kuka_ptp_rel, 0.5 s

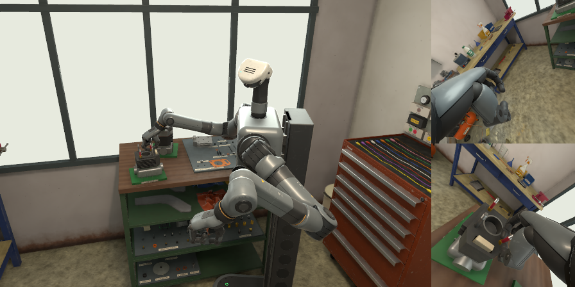R joints 15 49 -6 102 54 -69 -4, 608 -361 137, 4 -2 -100, 93 37 3, 0, tips 15 33 107, 25 55 109, 6 45 64, -14 43 57. L joints -48 37 77 138 98 -92 -20, 220 510 284, 0 0 -100, -98 19 0, 10, tips 18 -28 107, 26 -65 109, 6 -44 75, -13 -40 67. Torso joints 726. Camera 156 1247 957, 5 -90 -43, -100 -6 2

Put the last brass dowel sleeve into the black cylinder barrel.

R: PTP_REL {A1 0.24, A2 0.49, A3 0.50, A4 0.72, A5 0.46, A6 -0.91, A7 0.43}
R: GRIP(11.6)
R: SET_thumb({thumb_x 0.8, thumb_y -10.9, thumb_z 1.1})
R: SET_index({index_x 1.2, index_y 12.9, index_z 0.3})
R: SET_middle({middle_x 0.0, middle_y -1.1, middle_z 4.0})
R: SET_ring({ring_x -0.2, ring_y -0.2, ring_z 3.4})
L: PTP_REL {A1 -0.01, A2 -0.07, A3 -0.02, A4 -0.01, A5 -0.01, A6 0.01, A7 -0.08}
L: GRIP(10.3)
